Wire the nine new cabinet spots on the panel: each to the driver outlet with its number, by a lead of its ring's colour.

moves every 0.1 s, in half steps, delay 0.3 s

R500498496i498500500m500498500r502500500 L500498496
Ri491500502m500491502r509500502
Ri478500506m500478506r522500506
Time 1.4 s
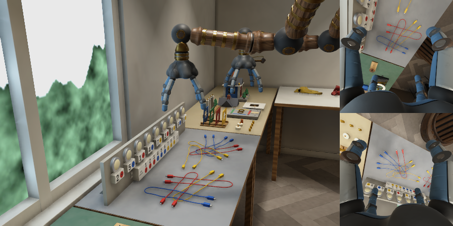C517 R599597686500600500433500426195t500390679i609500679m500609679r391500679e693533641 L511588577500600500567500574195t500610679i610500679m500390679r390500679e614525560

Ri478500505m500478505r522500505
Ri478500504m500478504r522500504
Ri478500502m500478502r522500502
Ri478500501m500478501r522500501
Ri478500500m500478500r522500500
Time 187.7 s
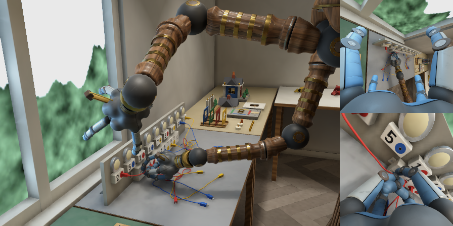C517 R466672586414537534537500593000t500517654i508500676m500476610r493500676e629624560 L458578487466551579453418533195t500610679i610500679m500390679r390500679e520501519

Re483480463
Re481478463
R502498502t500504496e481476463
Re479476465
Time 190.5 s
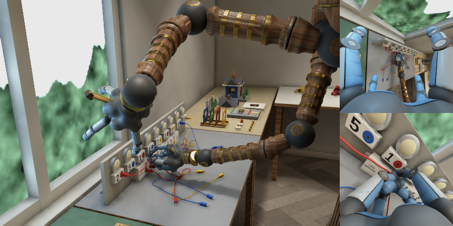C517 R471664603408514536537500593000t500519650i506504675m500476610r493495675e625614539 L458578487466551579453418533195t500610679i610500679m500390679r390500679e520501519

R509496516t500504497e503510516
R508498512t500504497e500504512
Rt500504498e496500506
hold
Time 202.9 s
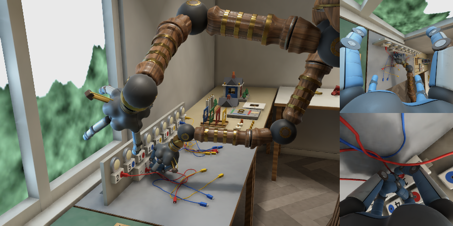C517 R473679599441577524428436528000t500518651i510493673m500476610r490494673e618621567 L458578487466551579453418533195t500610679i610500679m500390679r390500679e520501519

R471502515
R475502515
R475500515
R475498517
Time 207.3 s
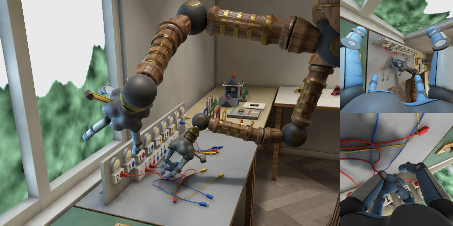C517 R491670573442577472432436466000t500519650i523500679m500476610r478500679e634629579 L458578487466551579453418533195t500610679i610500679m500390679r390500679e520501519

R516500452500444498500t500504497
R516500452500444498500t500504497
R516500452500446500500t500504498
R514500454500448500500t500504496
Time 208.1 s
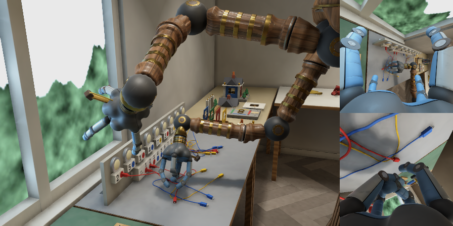C517 R499672549486576437484435425000t500517654i523500679m500476610r478500679e613620577 L458578487466551579453418533195t500610679i610500679m500390679r390500679e520501519

R502502500
hold
Rt500504496
Rt500504497
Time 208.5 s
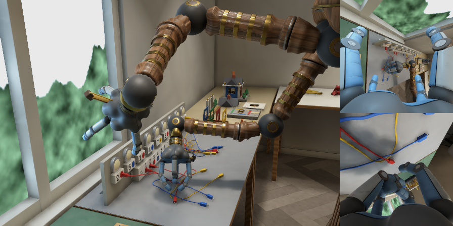C517 R501672546495576436494436424000t500519650i523500679m500476610r478500679e608617577 L458578487466551579453418533195t500610679i610500679m500390679r390500679e520501519

Rt500504497
Rt500504497
R504500502t500504498
R504512502t500504496
R502524500t500505493
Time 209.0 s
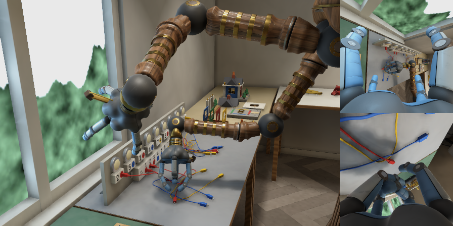C517 R500672545495576436494436424000t500518652i523500679m500476610r478500679e608617576 L458578487466551579453418533195t500610679i610500679m500390679r390500679e520501519

R502538500
R502544500500500500500e488492498
R504536502
R504520500
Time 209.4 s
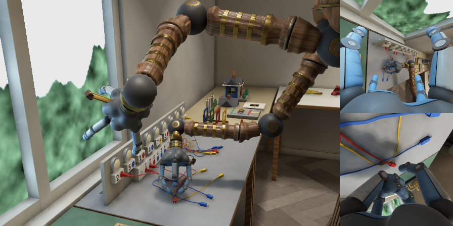C517 R501675545495576436494435424000t500518652i523500679m500476610r478500679e608617577 L458578487466551579453418533195t500610679i610500679m500390679r390500679e520501519

R504508502
Rt500504496
Rt500504497
R502500500t500504497
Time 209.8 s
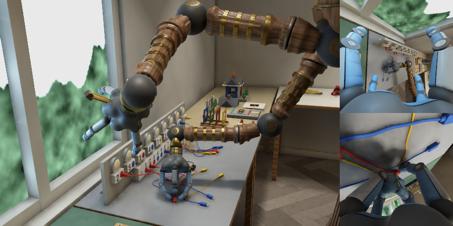C517 R501684545495576435494435424000t500519650i523500679m500476610r478500679e607616577 L458578487466551579453418533195t500610679i610500679m500390679r390500679e520501519

Rt500504497i491500499r509500499
Rt500504497i489500497r513499496
Ri491500498r511499497
Rt500505493i494500498r507499497
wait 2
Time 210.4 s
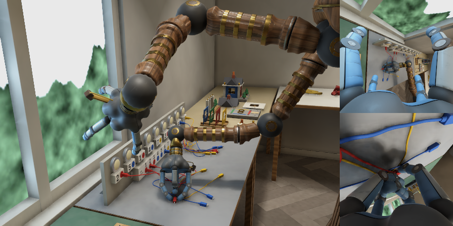C517 R501684545495576436494436424000t500518653i517500678m500476610r484501678e607617577 L458578487466551579453418533195t500610679i610500679m500390679r390500679e520501519

hold
Ri495499498
hold
Rt500504497
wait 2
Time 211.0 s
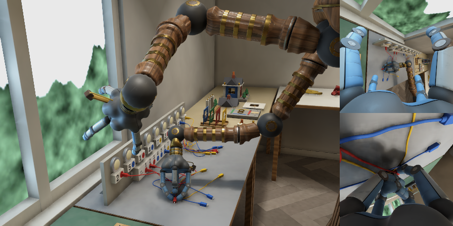C517 R501684545495576436494436424000t500519650i515500678m500476610r486500678e607617577 L458578487466551579453418533195t500610679i610500679m500390679r390500679e520501519

R502490500
R502480500
R504466500
R504458500
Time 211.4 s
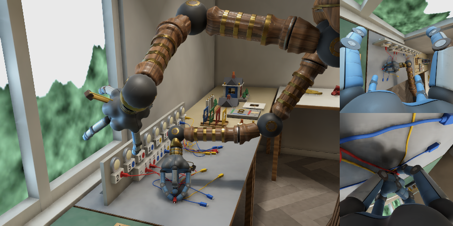C517 R501684545495576436494436424000t500518652i515500678m500476610r486500678e607617577 L458578487466551579453418533195t500610679i610500679m500390679r390500679e520501519

R502464500
R502474500
hold
R502494502
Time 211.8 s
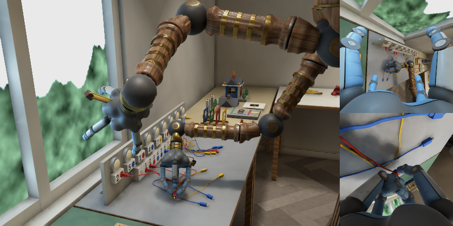C517 R501677545495577436494436424000t500518652i515499678m500476610r486499678e608617576 L458578487466551579453418533195t500610679i610500679m500390679r390500679e520501519

hold
hold
Rt500504496i486501494r515501493
Rt500504497i481501489r518501489
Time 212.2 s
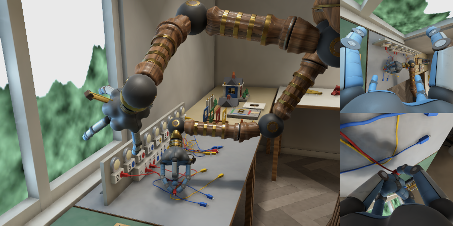C517 R501674545495577436494436424000t500518651i515499678m500476610r486499678e608617576 L458578487466551579453418533195t500610679i610500679m500390679r390500679e520501519

Rr518501488
Rt500504498i482500488
R502498500t500504496r517500488
Rt500505493
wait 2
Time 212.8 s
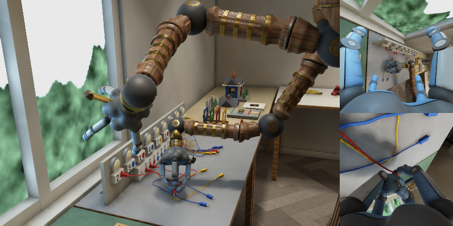C517 R501674545495576436494436424000t500517654i514500678m500477610r487500677e608617576 L458578487466551579453418533195t500610679i610500679m500390679r390500679e520501519

hold
R502484508500506500500
R499470516500516500500
R499470530500534500500
R497476544500548500500
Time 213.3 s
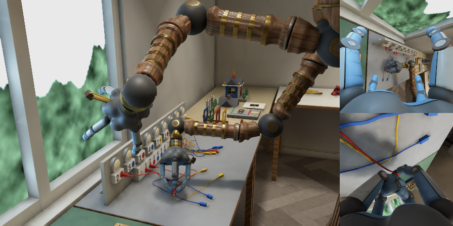C517 R501674545495576436494436424000t500519651i514500678m500476610r487500677e608617576 L458578487466551579453418533195t500610679i610500679m500390679r390500679e520501519

R494480550500554502500
R492480550500554502500
R492480548498554500500e546520498
R492480548498554500500
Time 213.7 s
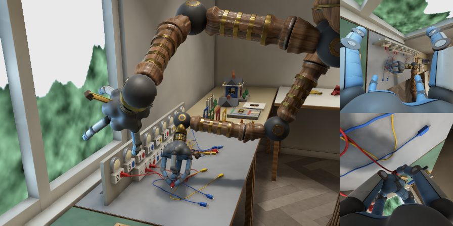C517 R499668552480577439476436427000t500518651i514500678m500476610r487500677e616622576 L458578487467551579453418533195t500610679i610500679m500390679r390500679e520501519

R492480548500554502500
R492480548502556502500
R490478546500556500500
R491478544500554500500
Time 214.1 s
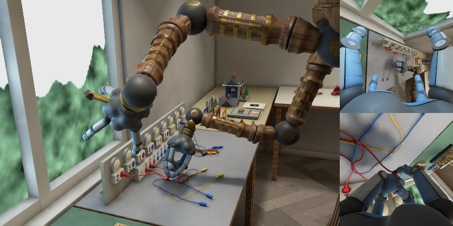C517 R496665562460577450451436441000t500518651i514500678m500476610r487500677e628627577 L458578487466551579453418533195t500610679i610500679m500390679r390500679e520501519

R491480544500554500500
R488480546500556502500
R489478544502556502500
R489478544502554500500e483490471
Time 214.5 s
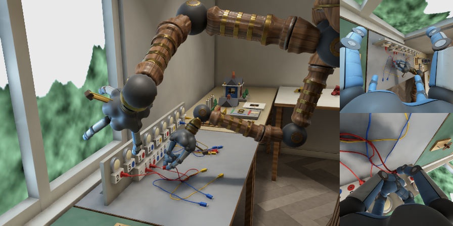C517 R493660574441577474429436470000t500518651i514500678m500476610r487500677e635630578 L458578487466551579453418533195t500610679i610500679m500390679r390500679e520501519

R487478544500554500500
R485484544500554500500
R473504541502544500500
R463522537502532498500
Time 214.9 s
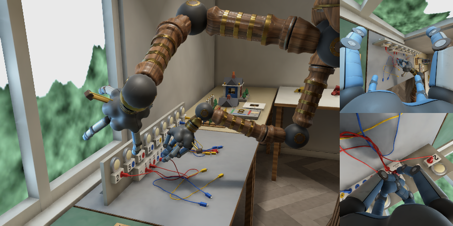C517 R489655585435576501424435502000t500518651i514500678m500476610r487500677e635629575 L458578487466551579453418533195t500610679i610500679m500390679r390500679e520501519

R463524527
R471516515500504500500
R486506510
R496500504
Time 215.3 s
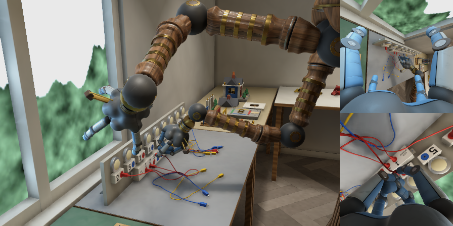C517 R483656595440577522428436527000t500518651i514500678m500476610r487500677e627625568 L458578487466551579453418533195t500610679i610500679m500390679r390500679e520501519

hold
R500498500
hold
hold
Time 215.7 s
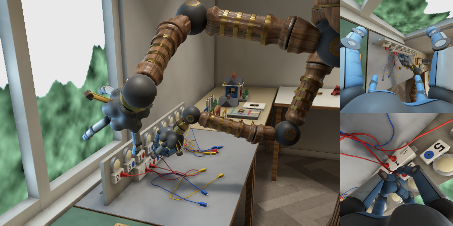C517 R478658597440577523429436528000t500518651i514500678m500476610r487500677e623623567 L458578487466551579453418533195t500610679i610500679m500390679r390500679e520501519

hold
R494498506502496504500
R486500510504492506500
R482500511
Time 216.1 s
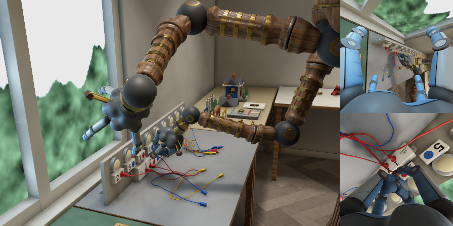C517 R478658597440577523429436528000t500518651i514500678m500476610r487500677e623623567 L458578487466551579453418533195t500610679i610500679m500390679r390500679e520501519

R480498509500498502500
R482498507
R486498508
R488496508
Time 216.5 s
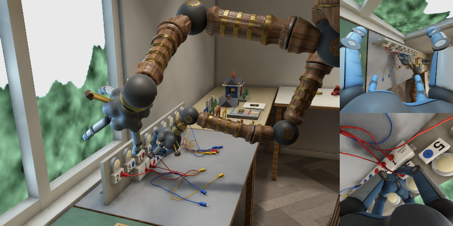C517 R474658599437575522429433524000t500518651i514500678m500476610r487500677e621623568 L458578487466551579453418533195t500610679i610500679m500390679r390500679e520501519

R490498508
R492500508
R492500508
R492500506
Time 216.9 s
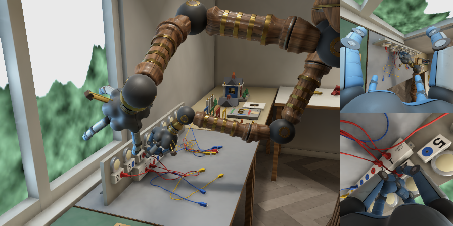C517 R471658600437575522429433524000t500518651i514499678m500476610r487499677e617621568 L458578487466551579453418533195t500610679i610500679m500390679r390500679e520501519

hold
hold
Rt500504498i504501499r495501500
Rt500504497i509500501r491500501
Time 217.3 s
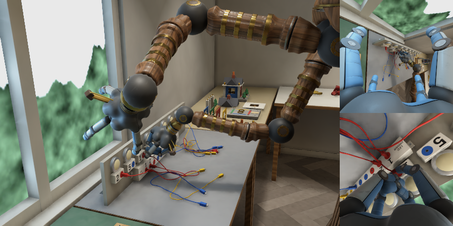C517 R469658601437575522429434524000t500518651i514496677m500476610r488496676e616620568 L458578487466551579453418533195t500610679i610500679m500390679r390500679e520501519

Rt500505494i509500500r491500500
Ri509500500r491500500
Ri504502501r493502501
Ri501503501r497503502
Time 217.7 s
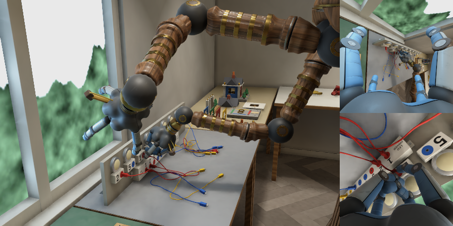C517 R468659601437575522429433524000t500518653i519496677m500476610r483496676e615620568 L458579487466551579453418533195t500610679i610500679m500390679r390500679e520501519

Ri498503502r500503503
Rt500504496r502502502
hold
Rt500504497
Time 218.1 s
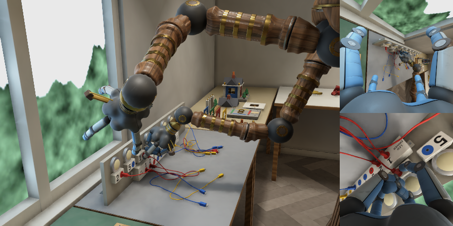C517 R468658601437574522430433524000t500519650i525499678m500476610r475499677e615620568 L458578487466551579453418533195t500610679i610500679m500390679r390500679e520501519

Rt500504497r501500500
Rt500504497
R504498500t500504498
R512502496500502498500t500504496e498496490
R518506493498504498500t500505493
R520508489498506498500
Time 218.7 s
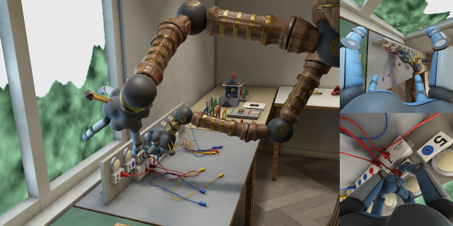C517 R468659601437574522430433524000t500518652i523500679m500476610r477500679e615620568 L458578487466551579453418533195t500610679i610500679m500390679r390500679e520501519

R520508491498506496500
R512504494
hold
hold
